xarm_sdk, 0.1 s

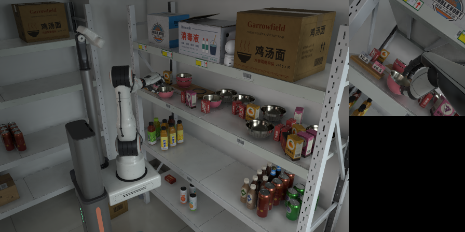R 491 457 87, 62 21 -75, 71 25 66, 34, tips 21 39 177, 33 94 178, 9 94 178, -14 57 94, -30 55 84. Camera -386 -1224 768, 46 78 -43, 85 -52 -3
arm.set_servo_cartesian([491.2, 456.7, 86.9, 139.0, 0.4, 109.0])
arm.set_gripper_position(213)
arm.move_thumb(21.1, 38.6, 176.9)
arm.move_index(33.5, 93.7, 177.8)
arm.move_middle(9.4, 94.3, 177.8)
arm.move_ring(-14.0, 57.0, 94.1)
arm.move_little(-30.0, 55.3, 84.3)

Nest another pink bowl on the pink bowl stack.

arm.set_servo_cartesian([491.0, 459.1, 87.2, 138.9, 0.3, 109.3])
arm.move_thumb(21.2, 38.6, 176.9)
arm.move_ring(-14.0, 57.5, 93.2)
arm.move_little(-30.4, 55.1, 84.4)
